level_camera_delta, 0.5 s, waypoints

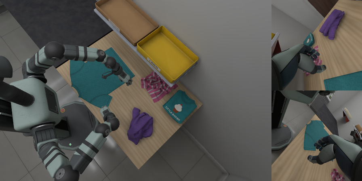R -135 973 167, -1 100 -1, -52 1 85, 36, tips 13 15 104, 17 64 105, 4 63 105, -10 64 102. L -20 986 394, 5 100 7, -84 0 55, 36, tips 13 -15 104, 18 -64 105, 4 -64 105, -10 -64 102. Base. Camera 1963, 5 95 32, 100 -6 0

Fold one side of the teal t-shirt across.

R500500501t500500500i500501500m500500500r500500500 L500500500500500500501t500500500i500500500m500499500r500500500 B504590499
